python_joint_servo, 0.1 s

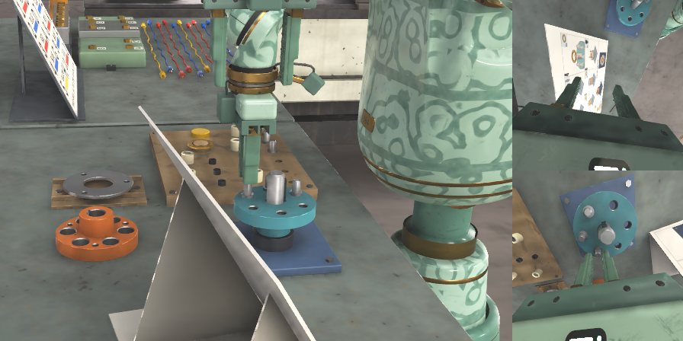R joints 86 -12 -98 78 -127 98 60, 367 140 95, 0 1 -100, -3 100 1, 18. L joints 107 73 -85 104 150 -130 -8, 411 385 303, -1 -9 -100, -100 -1 1, 59. Torso joints 398. Base. Camera 565 1196 515, -18 -91 -36, -98 18 4
right.servo_j([1.492, -0.216, -1.717, 1.355, -2.223, 1.709, 1.043])
right.gripper.move(0.018)
left.servo_j([1.871, 1.266, -1.479, 1.823, 2.616, -2.264, -0.137])
left.gripper.move(0.059)
torso.move(0.398)
base.move(0.000, 0.000, 0.000)

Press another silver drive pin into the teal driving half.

right.servo_j([1.547, -0.173, -1.688, 1.443, -2.200, 1.750, 1.059])
left.servo_j([1.872, 1.265, -1.480, 1.823, 2.616, -2.264, -0.136])
